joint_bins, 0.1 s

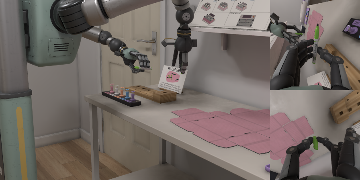R joints 114 38 -114 96 -73 17 88, 574 -211 182, 6 9 -99, 49 86 10, 5, tips 0 -12 144, 23 89 140, 0 10 145, -23 78 145. L joints 80 54 -101 107 -14 25 76, 524 18 166, 6 -93 -37, -22 35 -91, 6, tips 0 13 144, 23 -11 146, 0 -11 146, -23 -11 146. Torso joints 688. Base. Camera -445 -1340 448, 55 80 -23, 83 -56 -1

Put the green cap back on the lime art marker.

128 128 128 128 128 128 128 0 128 128 128 128 128 128 128 128 127 128 128 128 121 123 132 120 131 136 148 0 128 128 128 128 128 128 128 128 128 128 128 128 128 128 128 128
